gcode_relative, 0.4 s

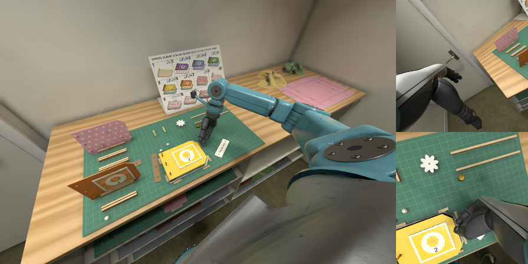R 443 -293 55, -26 74 -62, 20 -58 -79, 5, tips 16 37 124, 21 57 126, 7 57 126. L 361 417 363, 0 0 -100, -100 0 0, 96, tips 15 12 123, 21 -106 124, 4 -106 125. Base. Head -37 47. Camera 140 -48 521, 54 -41 -73, -60 -80 0

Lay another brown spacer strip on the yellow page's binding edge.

T1 G91 G1 X0.8 Y-4.4 Z16.6 A0.0 B-7.0 C14.3 S5.5
T1 M100 (thumb) -1.0 -1.0 0.0
T1 M100 (middle) -1.4 0.3 -0.7
